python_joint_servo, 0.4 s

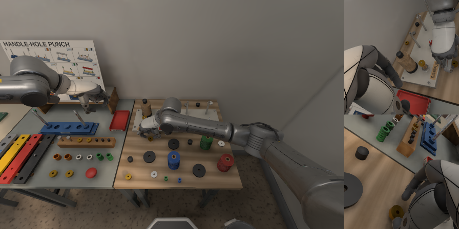R joints 50 22 -66 100 58 -58 -6, 536 112 25, 0 0 -100, 9 100 0, 19, tips 16 26 122, 17 75 123, 7 47 81, -11 43 71. L joints 84 92 -98 131 79 -30 17, 548 300 223, 0 0 -100, -70 71 0, 12, tips 16 -31 122, 18 -71 123, 7 -47 80, -11 -43 71. Torso joints 752. Base. Head 0 48. Camera 134 2 649, 67 0 -75, 0 -100 0
right.servo_j([0.877, 0.381, -1.154, 1.750, 1.004, -1.012, -0.097])
right.gripper.move(0.019)
right.move_thumb(0.016, 0.026, 0.122)
right.move_index(0.017, 0.075, 0.123)
right.move_middle(0.007, 0.047, 0.081)
right.move_ring(-0.011, 0.043, 0.071)
left.servo_j([1.465, 1.599, -1.702, 2.287, 1.371, -0.530, 0.302])
left.gripper.move(0.012)
left.move_thumb(0.016, -0.031, 0.122)
left.move_index(0.018, -0.071, 0.123)
left.move_middle(0.007, -0.047, 0.080)
left.move_ring(-0.011, -0.043, 0.071)
torso.move(0.752)
base.move(0.000, 0.000, 0.000)
head.move(-0.002, 0.837)

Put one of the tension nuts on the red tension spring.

right.servo_j([0.873, 0.373, -1.158, 1.720, 1.018, -0.998, -0.118])
right.move_thumb(0.015, 0.026, 0.122)
right.move_index(0.017, 0.076, 0.123)
right.move_middle(0.007, 0.046, 0.080)
left.gripper.move(0.013)
left.move_middle(0.006, -0.047, 0.080)
